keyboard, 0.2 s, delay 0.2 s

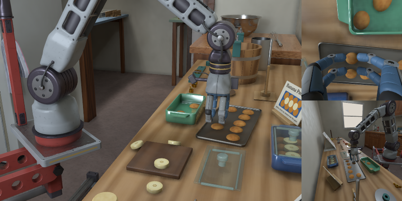R 195 395 915, 1 100 0, 33 0 95, 22, tips 19 -19 131, 18 19 130, -18 19 131, -18 -19 131. Base. Camera 422, 0 34 94, 100 1 0

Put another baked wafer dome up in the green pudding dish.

> a1 f11 z4
